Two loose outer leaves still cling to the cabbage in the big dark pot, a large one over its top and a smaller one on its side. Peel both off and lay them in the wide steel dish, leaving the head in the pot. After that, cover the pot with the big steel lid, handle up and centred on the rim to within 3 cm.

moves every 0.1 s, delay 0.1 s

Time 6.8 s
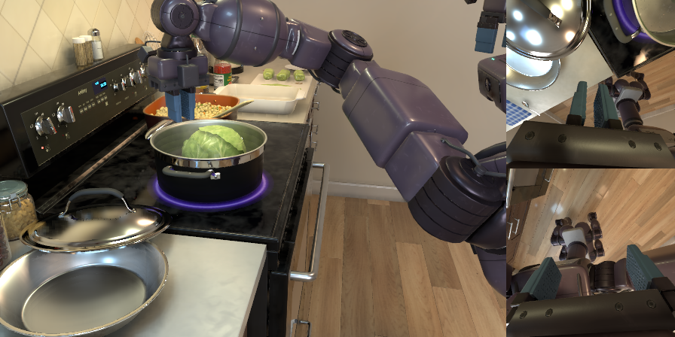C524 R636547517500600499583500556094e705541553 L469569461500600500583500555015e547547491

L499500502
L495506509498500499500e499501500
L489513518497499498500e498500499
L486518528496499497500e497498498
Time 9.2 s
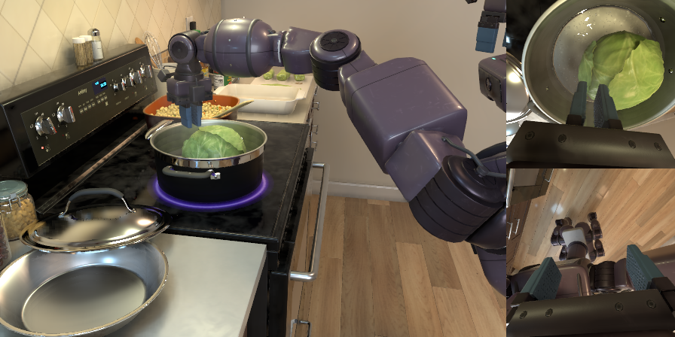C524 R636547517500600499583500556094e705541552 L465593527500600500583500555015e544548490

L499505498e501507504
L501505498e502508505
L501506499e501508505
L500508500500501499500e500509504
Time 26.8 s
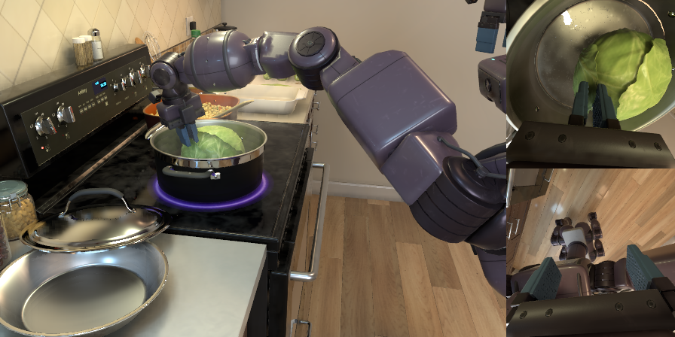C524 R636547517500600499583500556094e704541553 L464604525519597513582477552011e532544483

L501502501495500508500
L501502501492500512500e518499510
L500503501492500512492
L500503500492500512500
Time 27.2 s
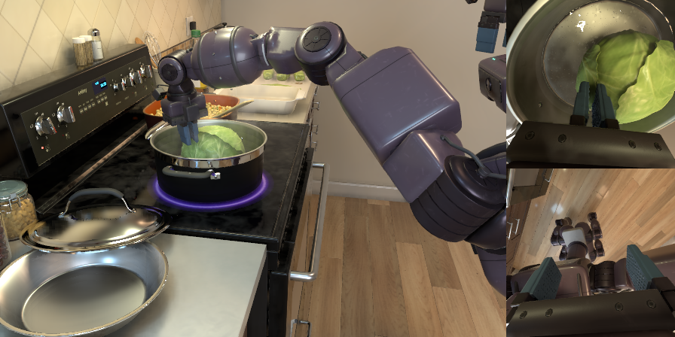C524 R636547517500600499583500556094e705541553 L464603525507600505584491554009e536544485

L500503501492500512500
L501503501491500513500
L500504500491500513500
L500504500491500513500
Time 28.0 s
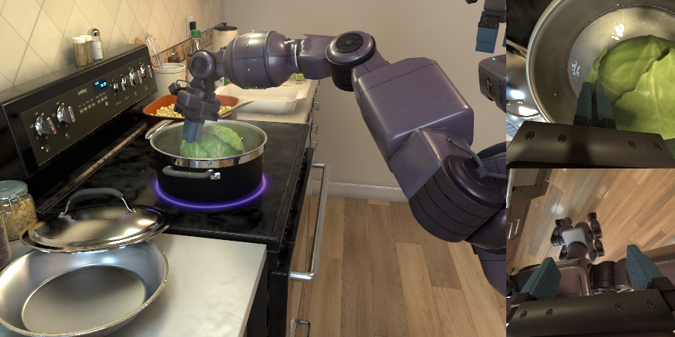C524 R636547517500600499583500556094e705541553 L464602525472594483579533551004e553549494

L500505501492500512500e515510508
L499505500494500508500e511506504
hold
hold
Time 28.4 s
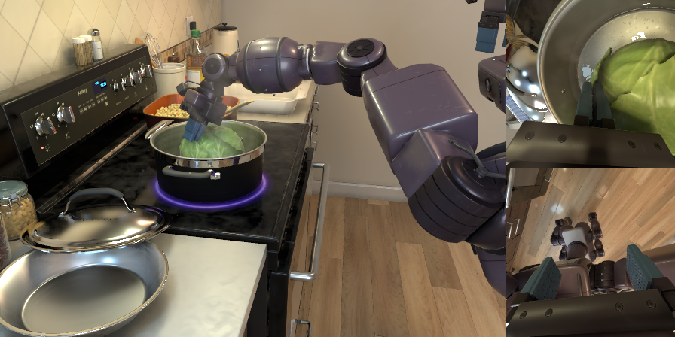C524 R636547517500600499583500556094e704541553 L464602525459587475573549547003e559553497

hold
hold
L500504500
L499502500
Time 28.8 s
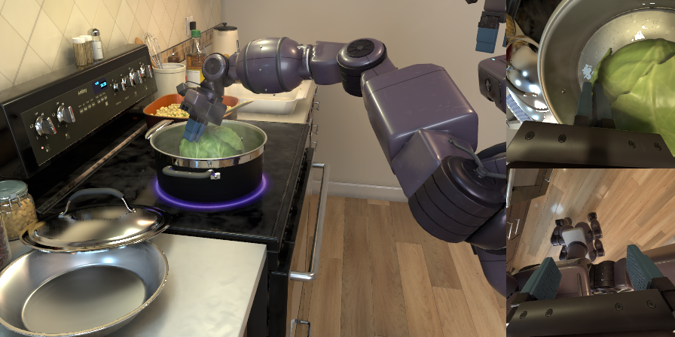C524 R636547517500600499583500556094e705541553 L464602525459587475573549547003e559553497

L498501499
L497499499
L497498498
L498497498
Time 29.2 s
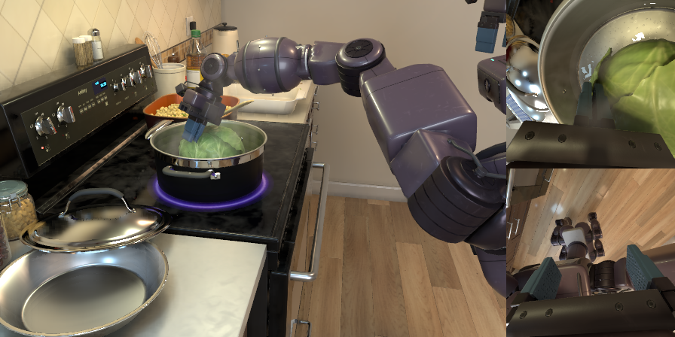C524 R636547517500600499583500556094e704541553 L463602524459588474574548547003e558553497

hold
L499499500
hold
hold
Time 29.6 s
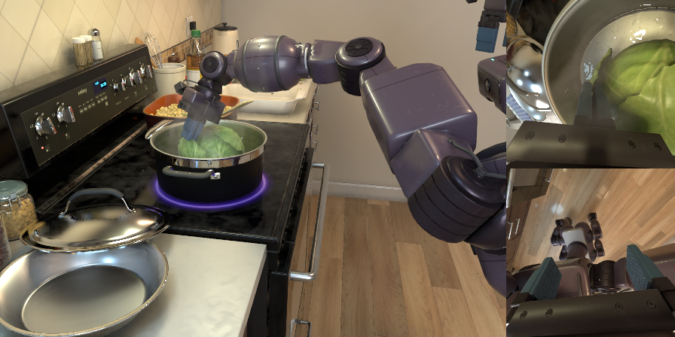C524 R636547517500600499583500556094e704541553 L463601524459588474574548547003e558552497

hold
hold
hold
L500502501
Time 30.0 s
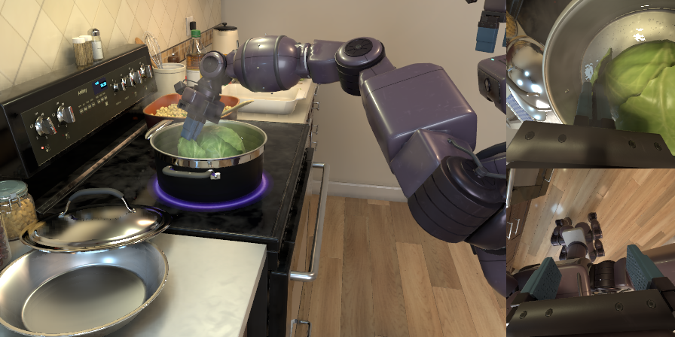C524 R636547517500600499583500556094e704541553 L463601524459588474574548547003e558552497

hold
hold
hold
R500500500 L496497497500500501500
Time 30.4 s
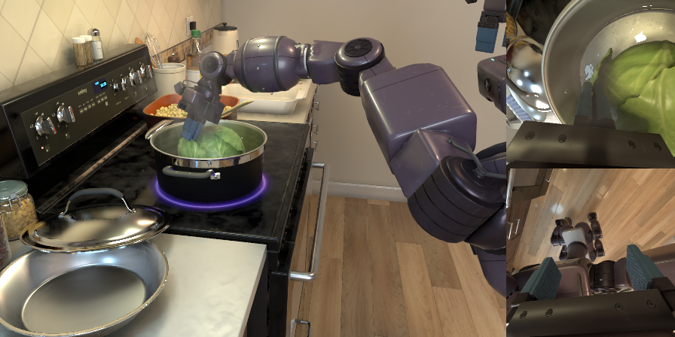C524 R636547517500600499583500556094e704541553 L463601524459588474574548547003e558552497

L492492495499500501500
L489487492
L488483492500500499500e492499497
L488477492502500498500e489498497
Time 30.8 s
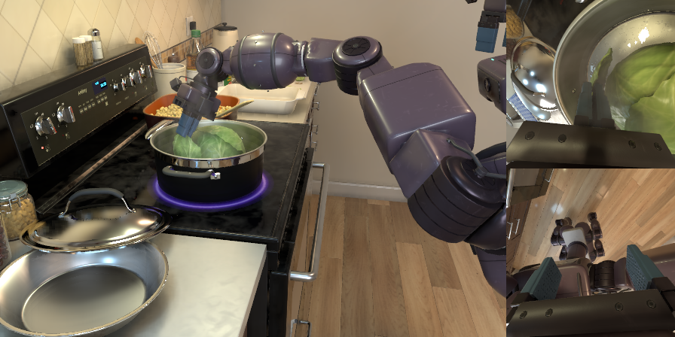C524 R636547517500600499583500556094e704541553 L459598522459587474573549547003e556551496

L489470494503500496500e487497495
L492460496504500494500e484492492
L497453496505500491500e480484487
L499452488506502488500e481477482
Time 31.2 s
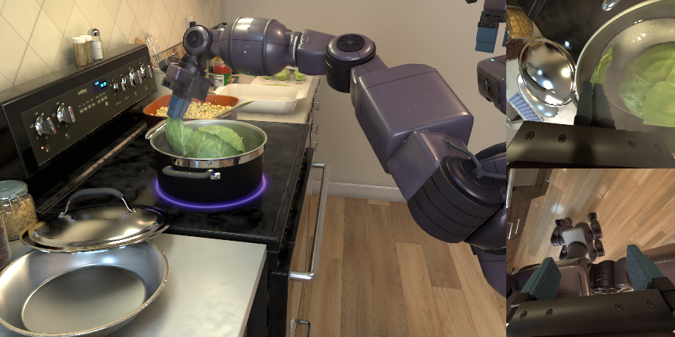C524 R636547517500600499583500556094e704541553 L456584519464591478576542549003e551550494

L499456476506504487500e484474481
L498472459505508487500
L498488449503510488500
L497499443501511488500e500484489
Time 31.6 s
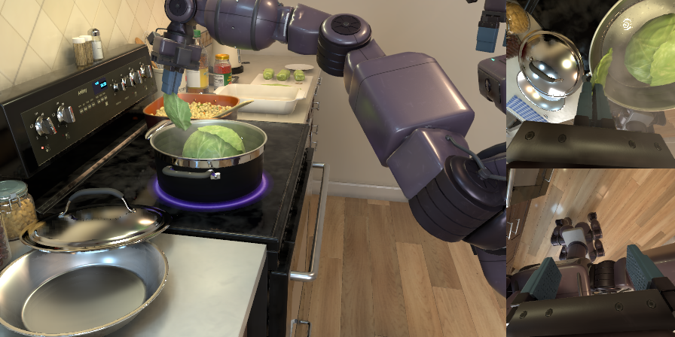C524 R636547517500600499583500556094e704541553 L455569508479597487586524545003e546540487

L497500441501511489500e497491492
L496500440501511489500e490495492
L495501441501511490500e486489486
L493503442501512489500e483487481
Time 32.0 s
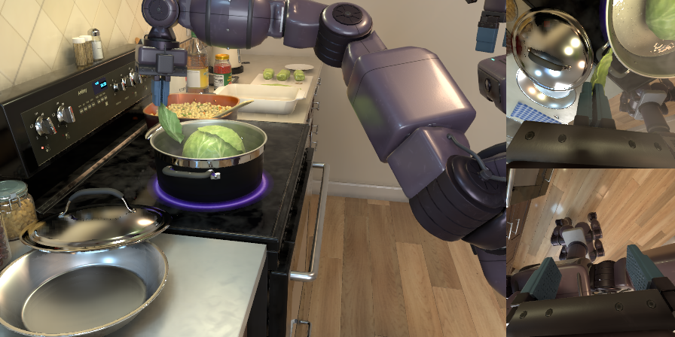C524 R636547517500600499583500556094e704541553 L454569484493599491594510532003e544534483

L492503442501512489500e477493482
L490505441501511489500e471499482
L488506443501511490500e469496477
L486506442501511490500e469492470
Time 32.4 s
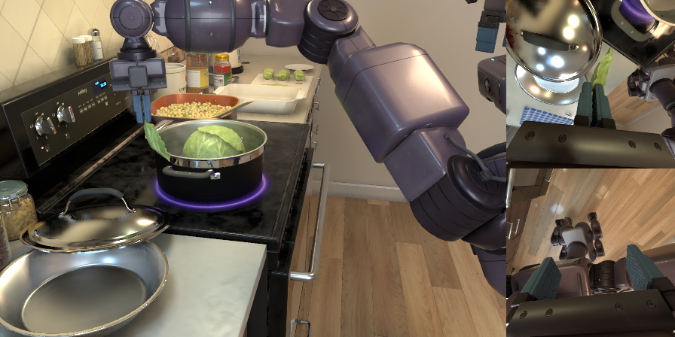C524 R636547517500600499583500556094e704541553 L451571461506600493599495516003e535531476

L486505442501512490500
L485508443501512489500
L484512445501511489500
L484517446501511489500
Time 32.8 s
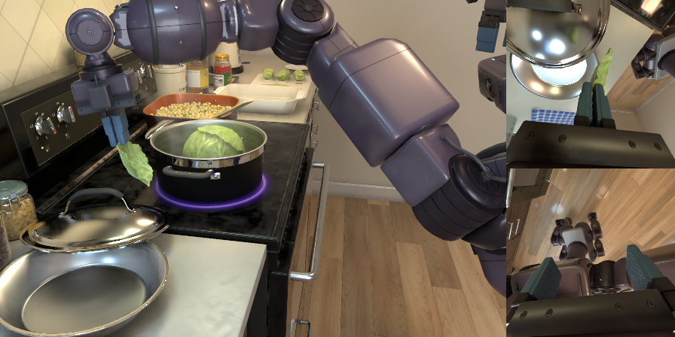C524 R636547517500600499583500556094e705541553 L445574439519598492598480499003e522529463

L486521447501512489500e466510465
L489530451501512489500e469514468
L491538458501512489500e470519472
L493545466501511489500
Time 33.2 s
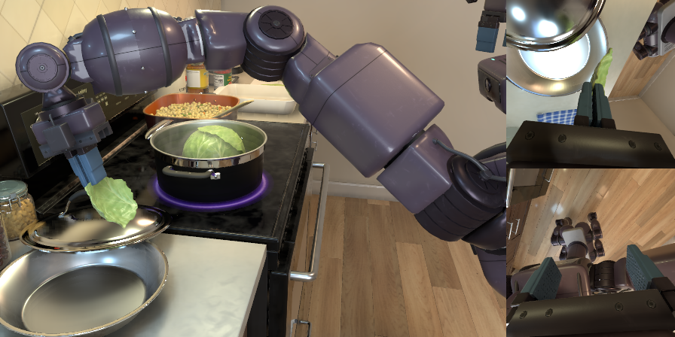C524 R636547517500600499583500556094e705541553 L440584418533594490592466483003e508533450

L495546475501511490500
L497546487501507494500
L497543500
L498538508e493517505
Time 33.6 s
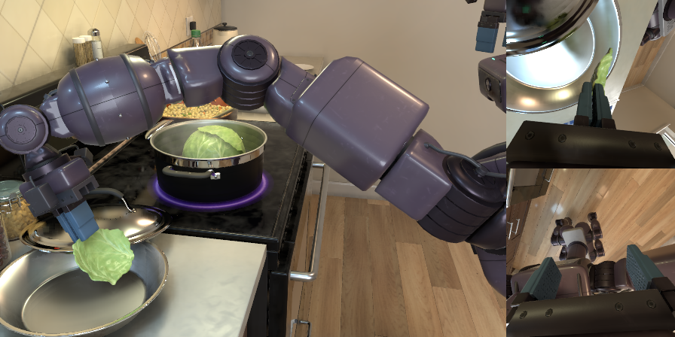C524 R636547517500600499583500556094e705541553 L438603410542590486585456472003e499544444

L498532510e496513505
L498524508
L499517506
L500509502
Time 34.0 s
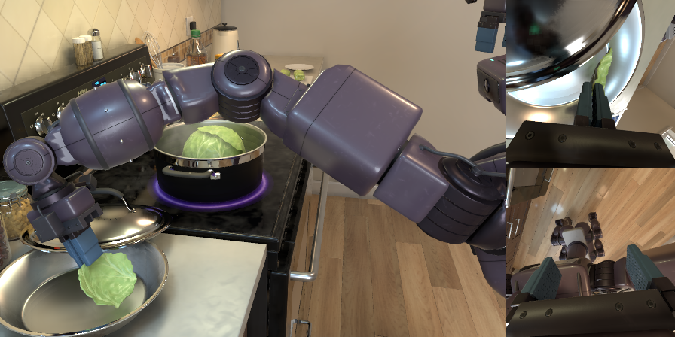C524 R636547517500600499583500556094e704541553 L437614413542590486585456472003e497550446

L500504501
hold
L500500500
hold
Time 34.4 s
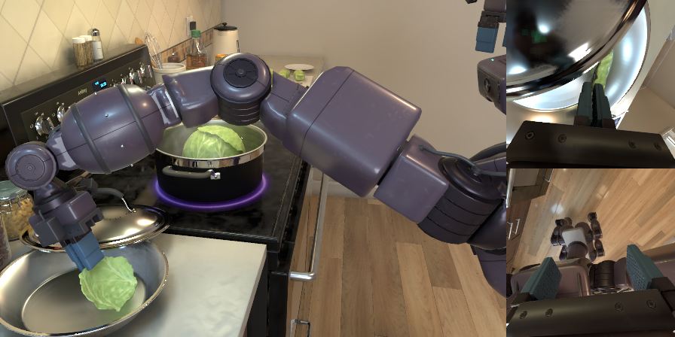C524 R636547517500600499583500556094e704541553 L437616414542590486585456472003e497551446

hold
hold
L500499500
hold
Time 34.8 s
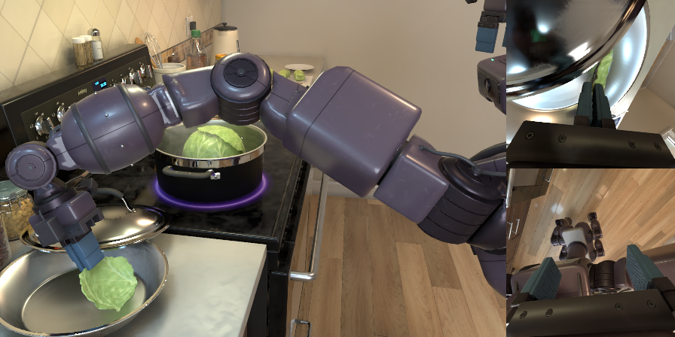C524 R636547517500600499583500556094e704541553 L437616414542590486585456472003e497551446

hold
hold
L500500500500500500517
hold
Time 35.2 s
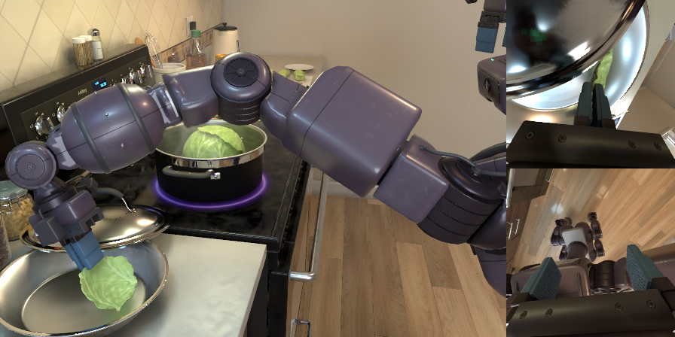C524 R636547517500600499583500556094e704541553 L437616414542590486585456472003e497551446

hold
hold
hold
hold
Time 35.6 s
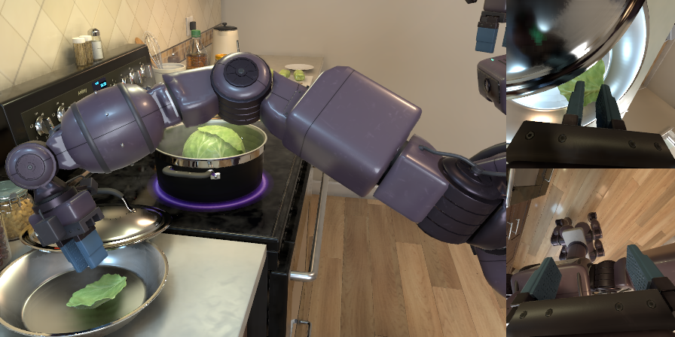C524 R636547517500600499583500556094e704541553 L437616414542590486585456472020e497551446

hold
hold
L499499500
L497492502
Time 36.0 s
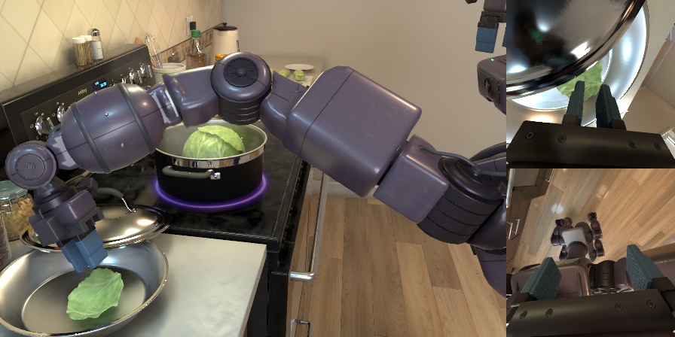C524 R636547517500600499583500556094e704541553 L437616414542590486585456472020e497551446

L494484504
L494477509500498500500
L497475515500496499500
L503472526500493498500
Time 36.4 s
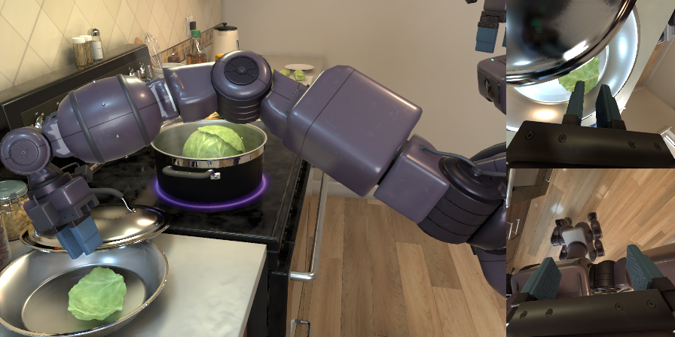C524 R636547517500600499583500556094e704541553 L435609416542590487586456473020e497550446

L508469536500491498500e511485509
L512467543500488498500
L514467546501488498500
L514472549501488497500
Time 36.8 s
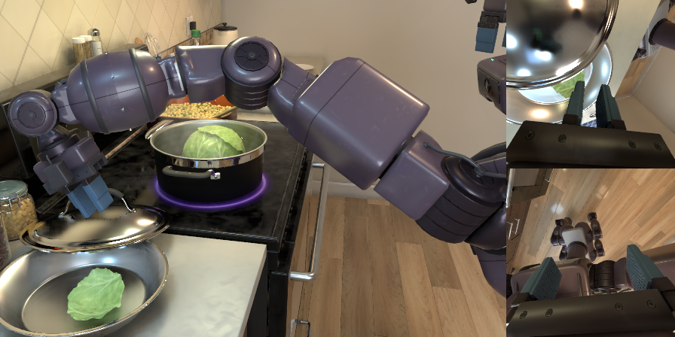C524 R636547517500600499583500556094e704541553 L438597430546589493587454485020e501545449

L514477552500488497500
L514483555500487497500e514493516
L515487556501486497500
L515492556501486497500
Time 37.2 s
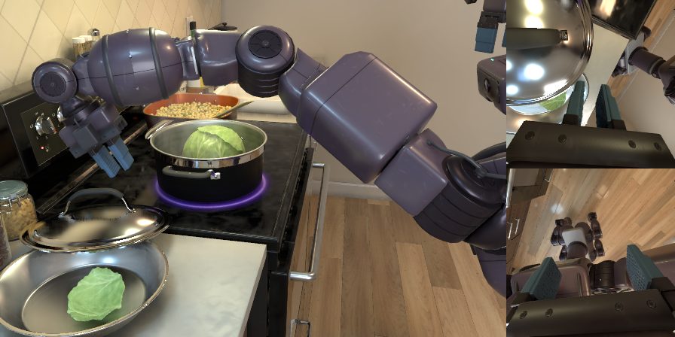C524 R636547517500600499583500556094e704541553 L444588451549587502587451500020e507542456

L514496556500486497500
L513499557500487497500
L513499557501487497500
L514499557501487498500e511501514
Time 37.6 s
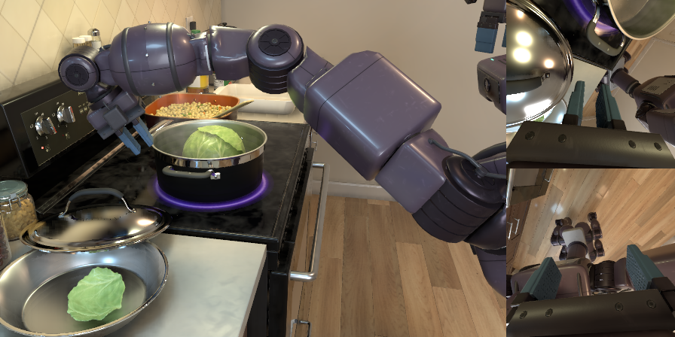C524 R636547517500600499583500556094e704541553 L450586477552585513583447518020e513543465

L515499557501487498500
L514499557501488498500
L514500557501487497500
L513501557500487497500
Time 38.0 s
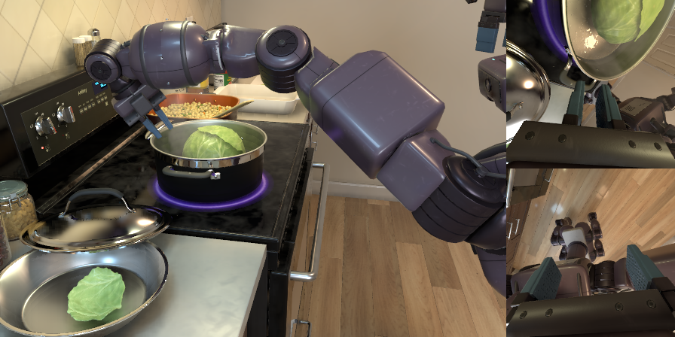C524 R636547517500600499583500556094e705541553 L455585496551583521578445529020e516543469

L514502556500487497500
L515506550500489498500
L516510542501491498500
L514514529501494499500
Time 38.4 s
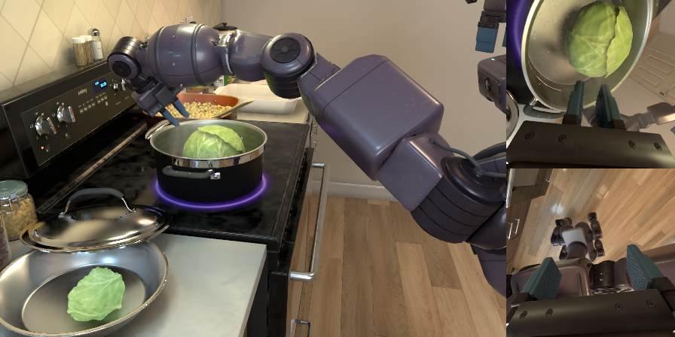C524 R636547517500600499583500556094e705541553 L461587518550581530570442542020e519547474

L511514517
L506509507
hold
hold
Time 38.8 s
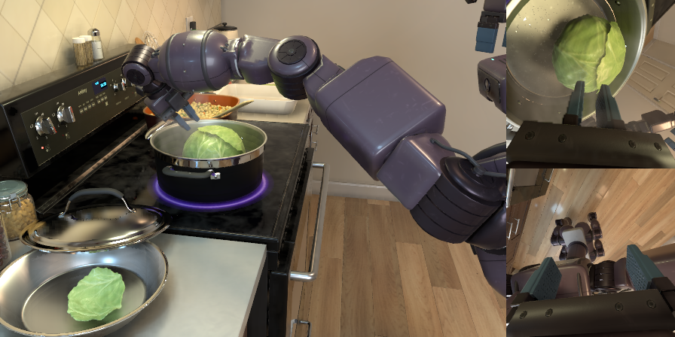C524 R636547517500600499583500556094e704541553 L465591524550581532568441544020e523549479

hold
L500502500500500500480
L500503501
L501505502
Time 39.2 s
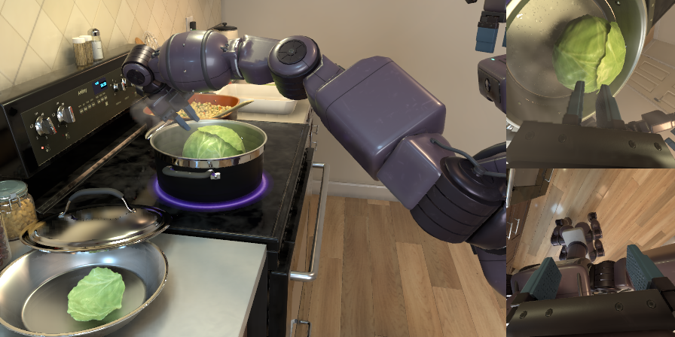C524 R636547517500600499583500556094e705541553 L465591524550581532568441544020e523549479

L501505503
L502505503500499500500
L501504503
L501504502
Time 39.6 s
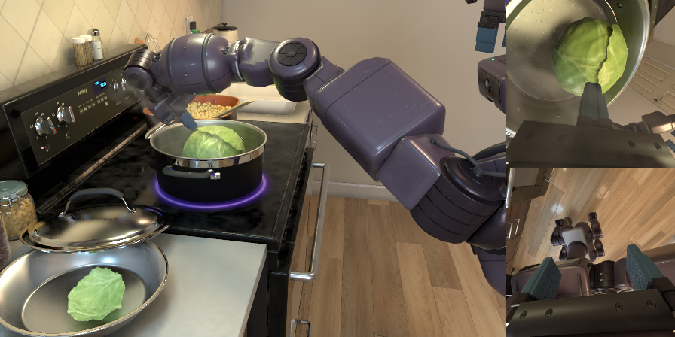C524 R636547517500600499583500556094e704541553 L466593525549581532567441544000e523550480

L501505502
L501506502e501500500
L502506503500499500500e501499500
L502505503e502500502
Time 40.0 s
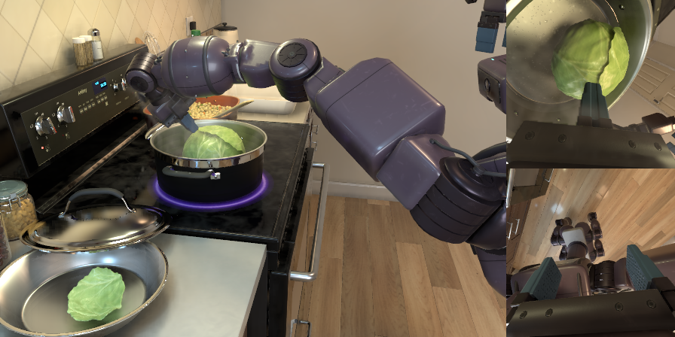C524 R636547517500600499583500556094e704541553 L466596526549581533567441545000e524551480

L502504502e503503504
L502505502e504506505
L502505503e504505505
L503504502e504505505
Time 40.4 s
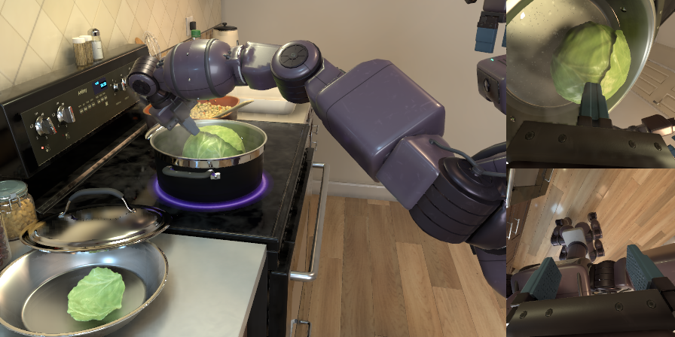C524 R636547517500600499583500556094e704541553 L467597527549581533567441545000e525552481

L502505501
L502506502
L503505502
L504503502
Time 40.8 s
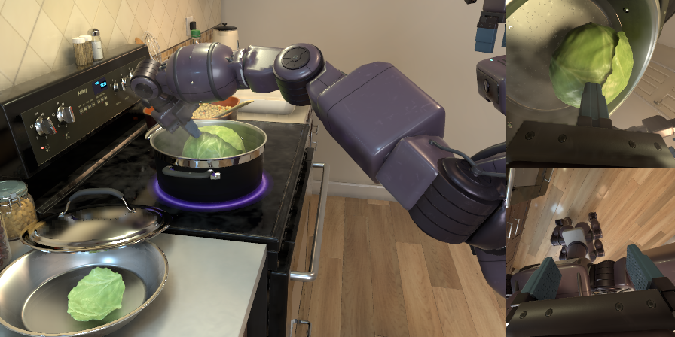C524 R636547517500600499583500556094e704541553 L468600528549581533567441545000e526553483

L503504502
L502506502
L502505502
L500500500
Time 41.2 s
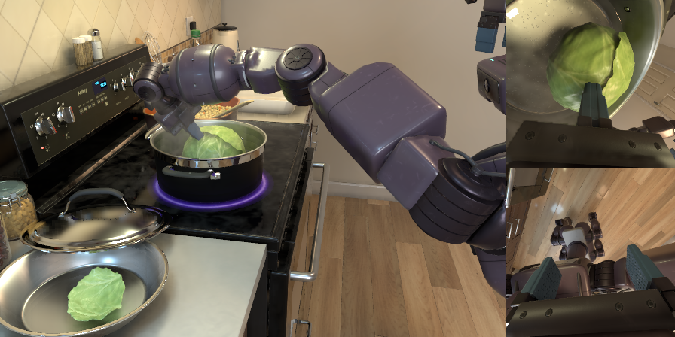C524 R636547517500600499583500556094e704541553 L469601529549581533567441545000e527554484

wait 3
R500500500
hold
hold
L500502500
L500504500
L500505500
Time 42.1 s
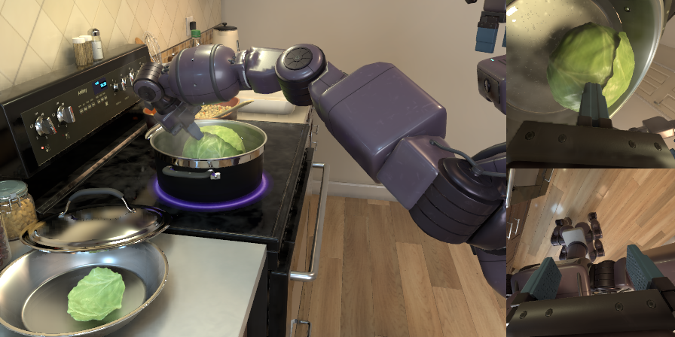C524 R636547517500600499583500556094e704541553 L469601529549581533567441545000e527554484

L500505501
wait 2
L501504501499500500513
L502503502
L502502502
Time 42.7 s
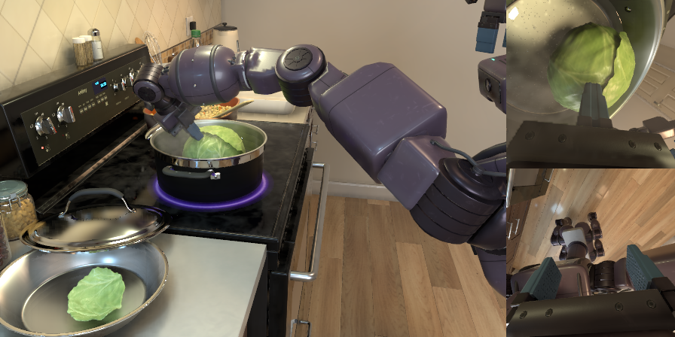C524 R636547517500600499583500556094e704541553 L469601529549581533567441545000e527554484

L503501503500500500500
hold
hold
L500504500
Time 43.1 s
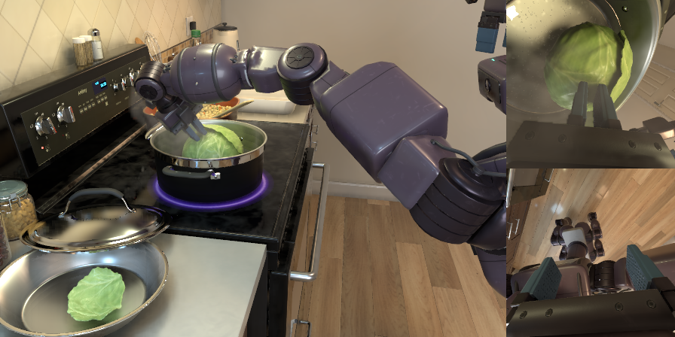C524 R636547517500600499583500556094e704541553 L470600529548581533567441545013e527553484

hold
hold
hold
hold
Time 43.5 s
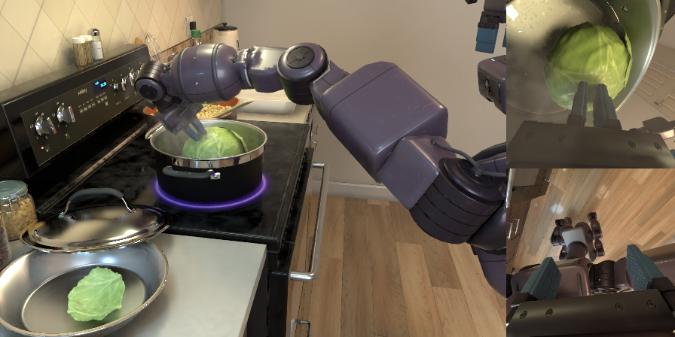C524 R636547517500600499583500556094e704541553 L469600529548581533567441545013e527553484

L501504501
L503504502
L505504504
L506504505
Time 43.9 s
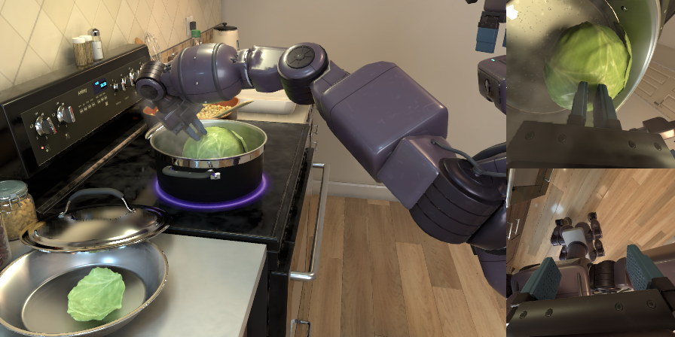C524 R636547517500600499583500556094e704541553 L470600529548581533567441545013e528553484

L507504505
L507504505
L507504505
L507504505
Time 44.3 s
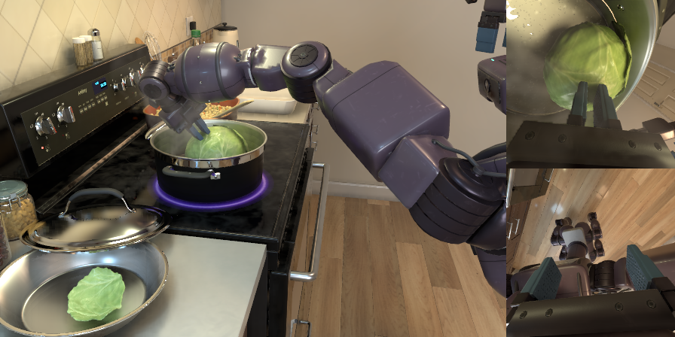C524 R636547517500600499583500556094e704541553 L472600530548581533567442545013e530553485

L507504505
L507504505
L507504505
L507504505
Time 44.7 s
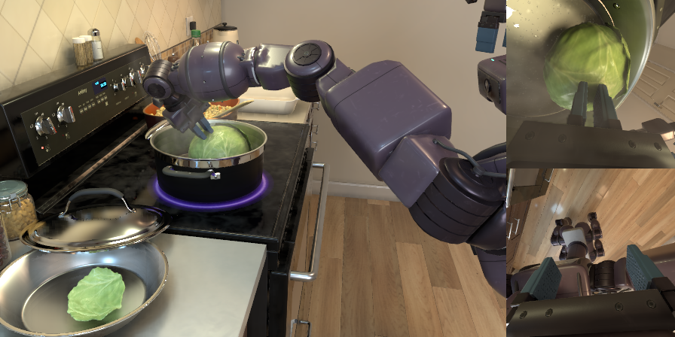C524 R636547517500600499583500556094e704541553 L474600532548581533567442545013e532552486

L506504504
L504504503
hold
hold
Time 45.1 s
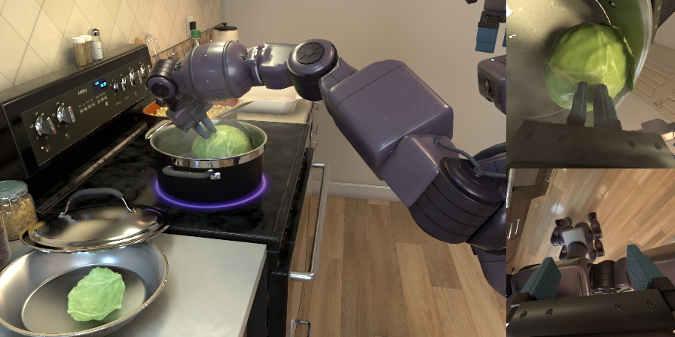C524 R636547517500600499583500556094e704541553 L475600533548581533567442545013e533552487

hold
hold
L502497502500500499517
L504489503
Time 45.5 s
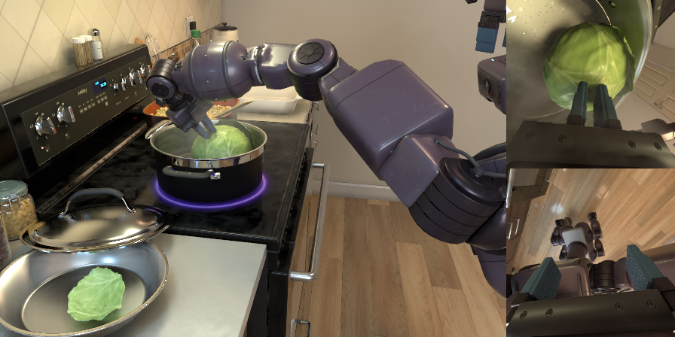C524 R636547517500600499583500556094e704541553 L475600533548581533567442545013e533552487

L508479506501500498500
L513474507502500496500
L518477510504500493500
L521485513505500491500
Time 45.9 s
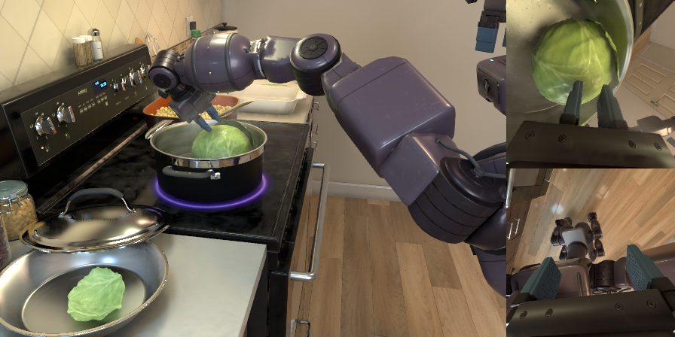C524 R636546517500600500583500556094e704541553 L478593535550579534566439544030e534548486

L520491513505500492500
L516493510504500494500
L509496504
hold
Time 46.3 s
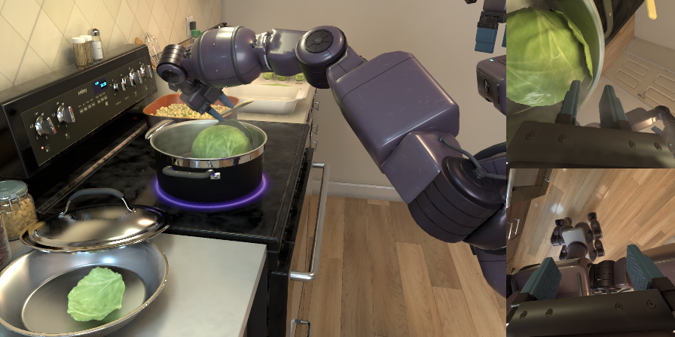C524 R636547517500600499583500556094e704541553 L486588539558571539559430540030e537545486

hold
L499501501
hold
hold
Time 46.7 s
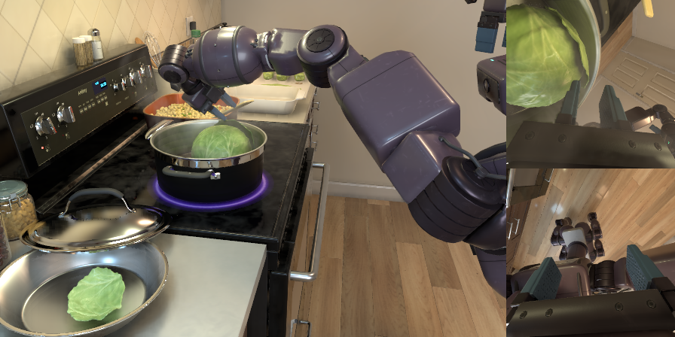C524 R636547517500600499583500556094e704541553 L486588540559571539558429540030e538545486

L507506501
L513511502
L516512503
L513509503e515506510
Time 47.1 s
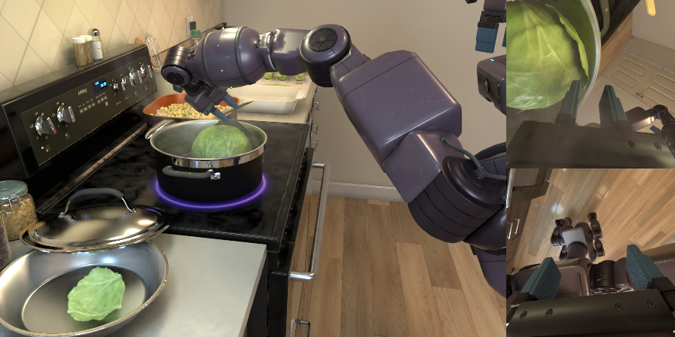C524 R636547517500600499583500556094e704541553 L489590540559571539558429540030e540545487

L510509503
L509510505500500500500
L508508505
L507505505
